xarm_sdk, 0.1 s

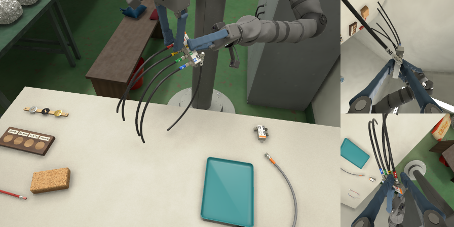R 653 -85 336, -5 4 -100, -65 -76 1, 21. L 632 -42 311, 68 -71 19, 35 53 77, 16. Camera 1228 13 753, -61 -13 -78, -16 99 -4
right.set_servo_cartesian([653.0, -84.5, 335.9, 179.7, 3.7, -40.3])
right.set_gripper_position(141)
left.set_servo_cartesian([632.4, -41.5, 310.6, 76.3, 37.4, 35.1])
left.set_gripper_position(113)

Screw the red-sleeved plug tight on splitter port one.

right.set_servo_cartesian([652.8, -83.8, 334.5, 179.5, 3.8, -40.3])
right.set_gripper_position(143)
left.set_servo_cartesian([631.7, -43.0, 312.0, 74.6, 39.2, 33.4])
left.set_gripper_position(2)
